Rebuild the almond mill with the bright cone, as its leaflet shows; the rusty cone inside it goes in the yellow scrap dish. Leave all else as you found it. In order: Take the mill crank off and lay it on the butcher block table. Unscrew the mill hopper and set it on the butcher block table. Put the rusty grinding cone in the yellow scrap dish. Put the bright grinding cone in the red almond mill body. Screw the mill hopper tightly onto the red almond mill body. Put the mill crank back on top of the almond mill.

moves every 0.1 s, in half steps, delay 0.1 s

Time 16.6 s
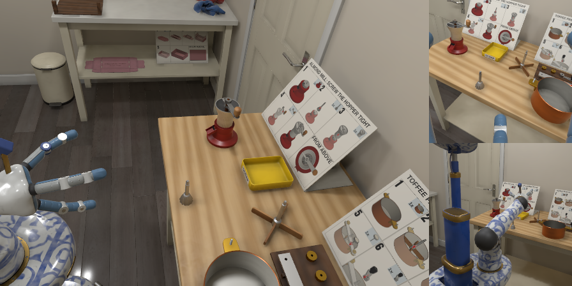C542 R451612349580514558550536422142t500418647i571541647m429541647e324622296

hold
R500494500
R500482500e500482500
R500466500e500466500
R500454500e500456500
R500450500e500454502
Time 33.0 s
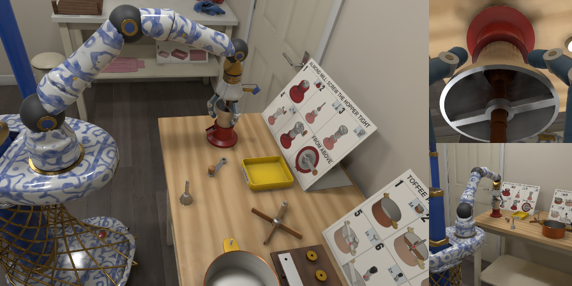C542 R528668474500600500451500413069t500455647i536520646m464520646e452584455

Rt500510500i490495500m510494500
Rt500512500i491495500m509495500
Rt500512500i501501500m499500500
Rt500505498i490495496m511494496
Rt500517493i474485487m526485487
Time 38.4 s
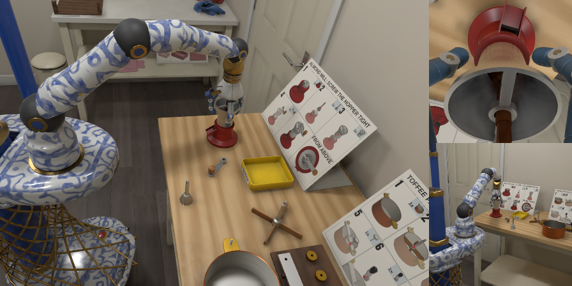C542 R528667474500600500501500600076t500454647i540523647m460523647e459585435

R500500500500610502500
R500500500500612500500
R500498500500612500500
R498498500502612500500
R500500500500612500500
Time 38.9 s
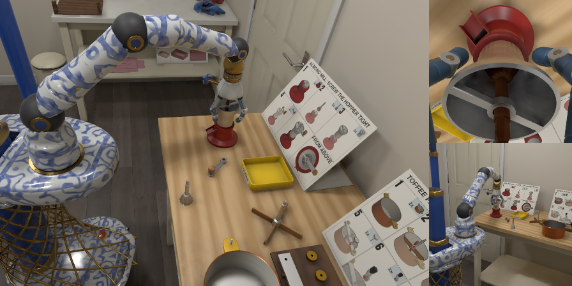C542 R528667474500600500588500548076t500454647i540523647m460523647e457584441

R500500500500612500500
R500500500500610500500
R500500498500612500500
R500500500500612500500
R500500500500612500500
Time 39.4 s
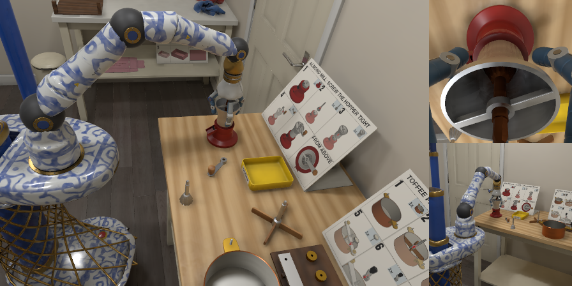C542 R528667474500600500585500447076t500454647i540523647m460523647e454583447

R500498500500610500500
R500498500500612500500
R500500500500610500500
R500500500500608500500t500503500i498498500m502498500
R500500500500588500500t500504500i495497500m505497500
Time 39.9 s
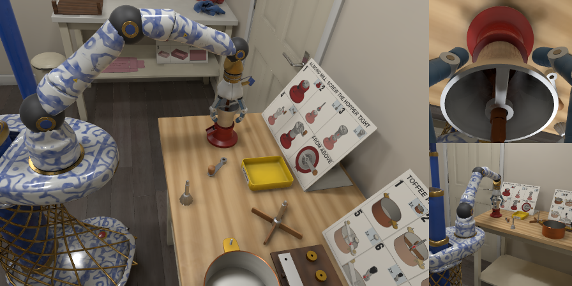C542 R528667474500600500496500400076t500454647i540523647m460523647e452584453

R498500500500562500500t500513498i484491497m516491497
R498500500500534500500t500504500i497498500m503498500
Rt500504500i496498500m504498500
Rt500503501i501501501m498501501
hold
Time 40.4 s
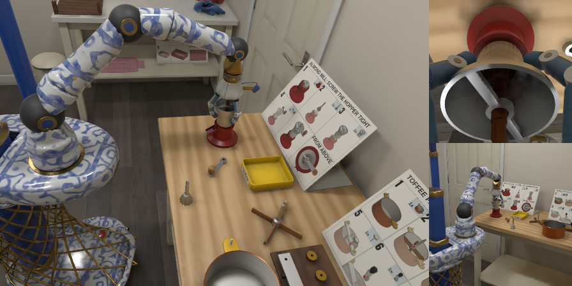C542 R528667474500600500457500410057t500464646i531518646m468518646e451584455

Rt500504500i501501500
Rt500508498i488493497m512493497
Rt500520493i473485489m527485489
Rt500531486i463478478m537478479
Rt500531485i463479477m537479478
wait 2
Rt500530486i464478478
R500498498500496500500
R500498498500480500500
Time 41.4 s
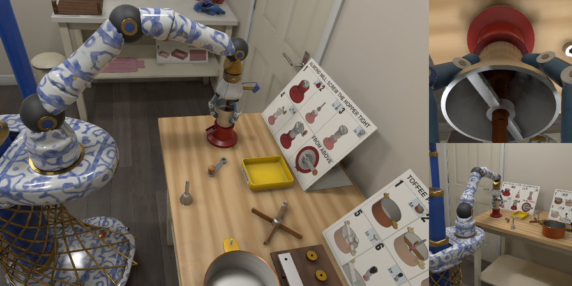C542 R528667474500600500458500409050t500467646i528517646m471517646e451584456

R500498498500456500500
R500496498500426500500
R500496498500404498500
R500498498502394498500
R500498498500392500500
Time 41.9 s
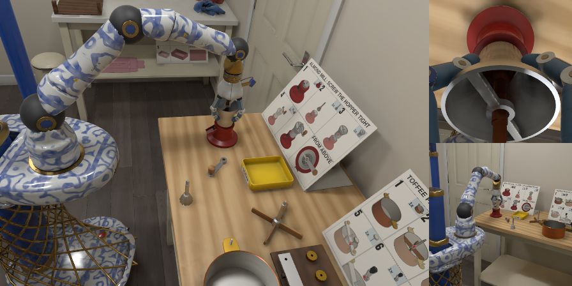C542 R528667474500600499509499400050t500467646i528517646m471517646e452584453

R500496498500392500500
R500496498500392500500
R500498498500392500500
R500498498500392500500
R500496498502392500500
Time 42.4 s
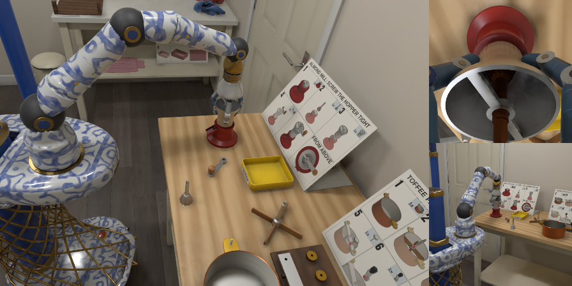C542 R528667474500600499590500456050t500467646i528517646m471517646e454583447

R500496498502392500500
R500496498500392498500i465477477m536478478
R500496498500392498500
R500496498500392500500
R500496498500392500500
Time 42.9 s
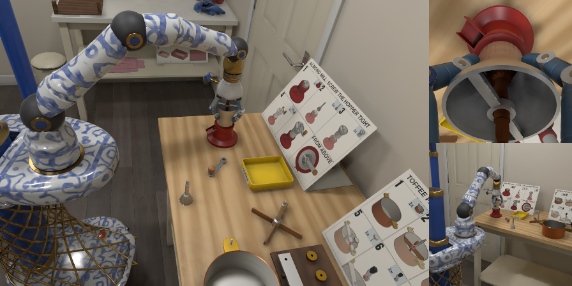C542 R528667474500600500585500553050t500468646i529517646m471517646e456583442

R500496498500392500500
R500496498500392500500
R500496498500392500500e512508473
R500496498500392500500
R500494498500392500500
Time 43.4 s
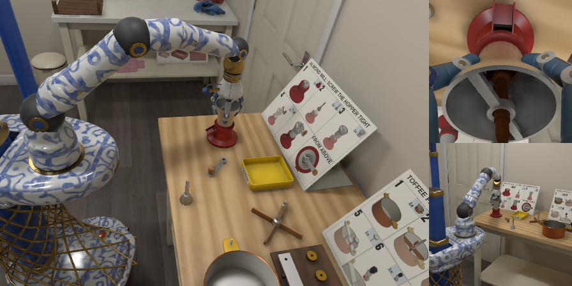C542 R528667474500600500499500600050t500468646i529517646m471517646e459585436

R500494498500392498500
R500494498500394498500
R500492498500396500500
R500492498500416500500
R498494498500442500500i465476478
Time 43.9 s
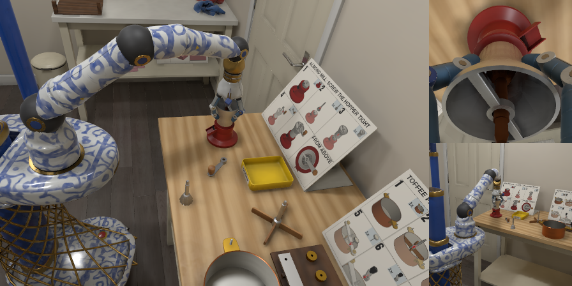C542 R528666474500600500415500553050t500468646i528517646m471516646e462587431

R498498498500468500500
hold
hold
R498480500
R498460500
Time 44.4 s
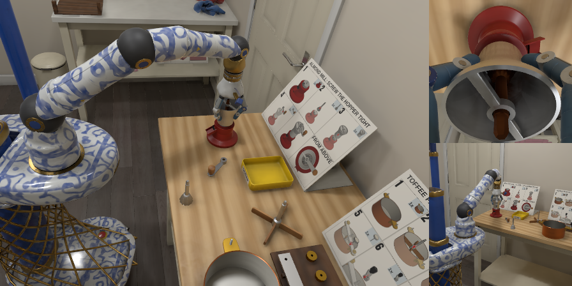C542 R528666474500600500404500527050t500468646i528517646m470516646e462588429

R498440500
R498430500t500529487i464476477m537483479
R500424500t500527488m539487479
R496424498500502500500
R479430489500510500500
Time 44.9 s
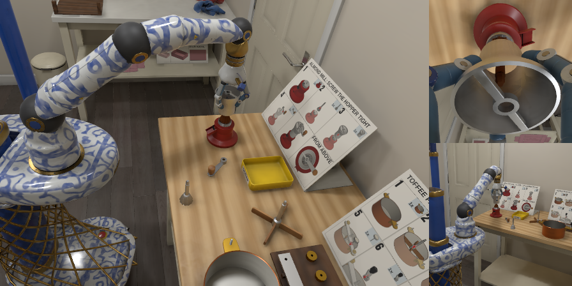C542 R528650474500600500404500527049t500469645i532515646m469512645e459584430

R459440475500522500500i460480476m538486479
R439458458500534502500
R423480449500542502500
R415496443500546502500
R417512445500544502500
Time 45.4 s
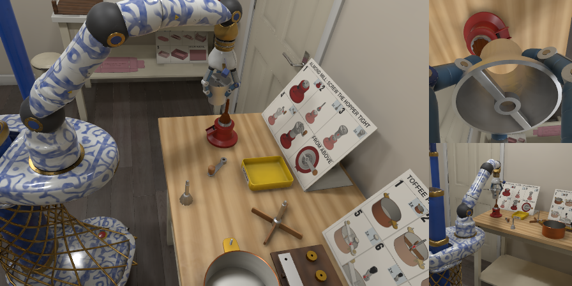C542 R516637466501600500413500549049t500470645i533514646m471514646e445571424

R431538454500538502500i459481476
R448564465500530502500i458481476m538486479
R471584478500518502500
R489596489498508502500
R496602498
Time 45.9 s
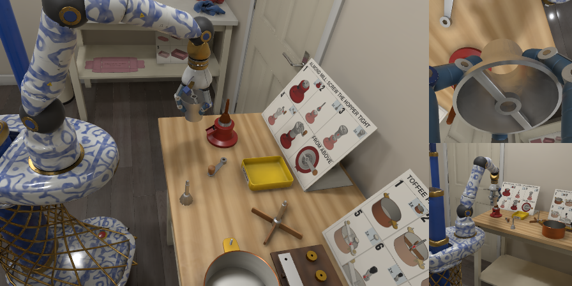C542 R499650455501600500432500573049t500470645i533515646m471515646e430562421

R498600500500500500500
R500592500t500524489i457482475m538486478
R500580500
R500560500
R500540500
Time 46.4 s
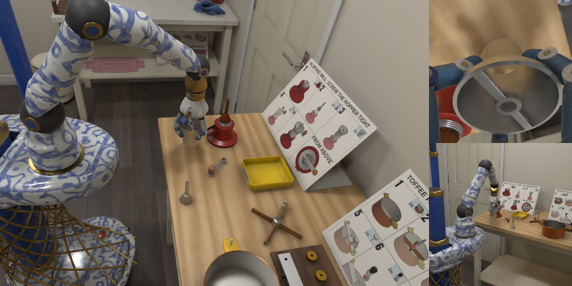C542 R499676455500600500433500574049t500471645i533515646m471515646e441568420

R500518500
Rt500523490i457482475m539486478
hold
hold
R504504498504500504500
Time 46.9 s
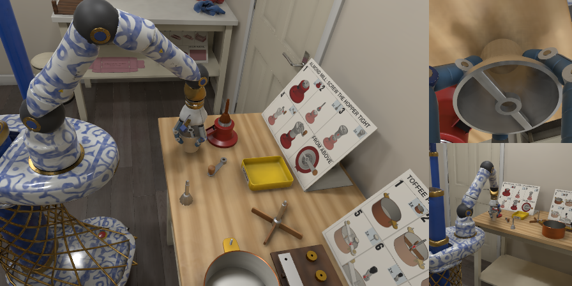C542 R499681455500600500433500574049t500471645i533515646m471515646e443570420

R508510497505500508500
R508514497505500508500t501522491i456483475
R502516498t500517494i465486483m531488485
R500510500t500506499i487495497m511496497
R500500500t500499500i500500501m500500501
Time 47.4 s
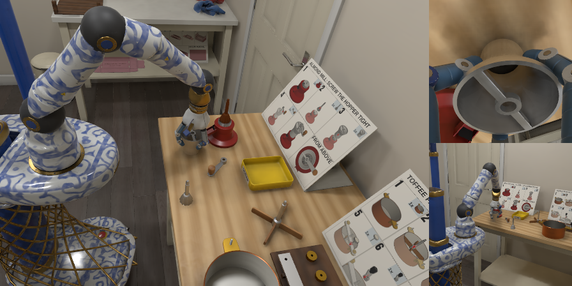C542 R500684454495600503433494574050t500470645i533516646m471515646e447573418

Rt500499500i501500500m499501500
Rt500498500i501500500
Rt500498499i501501499m499501499
Rt500494500i503503500m496503500
Rt500487501i508507499m489507500
R500500500t500482502i511509500m486509501
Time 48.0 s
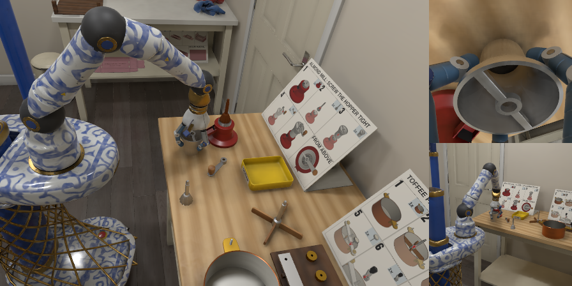C542 R500685454495600503433494574061t500464645i537519647m467518646e447573418

Rt500481501i514510500m485510500
Rt500484500i511508500m487508500
Rm492505500
hold
hold
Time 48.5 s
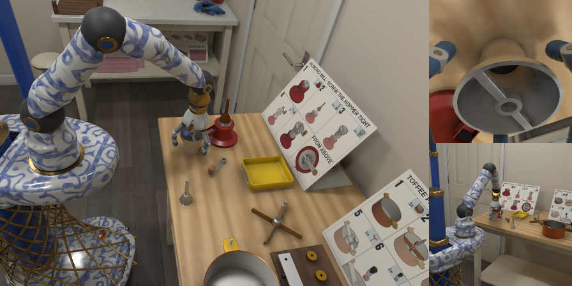C542 R500685454495600503433494574104t500440646i553530647m448530647e448573418

R500480500
R500456500
R498432500
R498416500
R500402500
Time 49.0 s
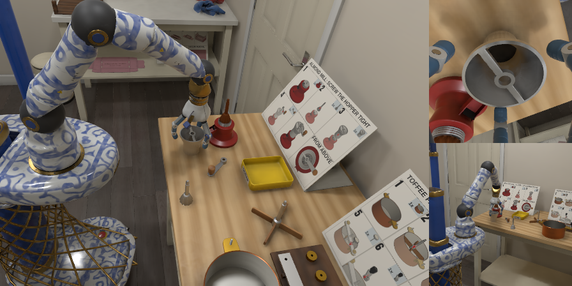C542 R500674454496600503433494574106t500439646i553531647m448530647e443570418

R500398500t500501500i499499500m501499500
R504396504500498500500
R511398509500494496500t500505500i497499500m502499500
R531414522503482486500t500505500i495498500m504498500
R552436537506472476500t500507500i493496500m506496500
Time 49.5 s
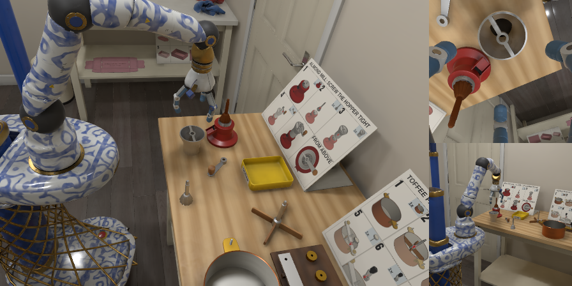C542 R502646456499600504430497572101t500442646i551530646m449530647e432564419

R571464551504464470500t500509500i490494500m510494500
R579486557504460464500i490494500m510494500
R577498555502462462500t500506500i490494500m510494500
R567504548500466466500t500506500i490494500m510494500
R552510537500474474500t500510500i490494500m511494500
